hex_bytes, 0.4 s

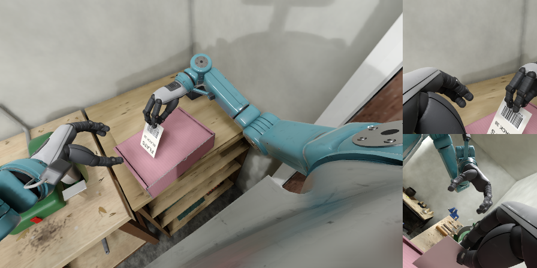R -138 375 338, -45 79 -42, -57 -61 -54, 0, tips 15 42 124, 22 53 125, 5 55 125. L -207 309 214, 45 76 48, 56 17 -81, 74, tips 16 -2 124, 21 -91 126, 4 -91 126. Base. Head -34 52. Camera 582, 0 78 62, 100 0 0

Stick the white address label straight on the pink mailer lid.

7F95C58597B67BE85EFFF80080080080080080080080080080080080080080080039B800800800800800800800800800800800800800800
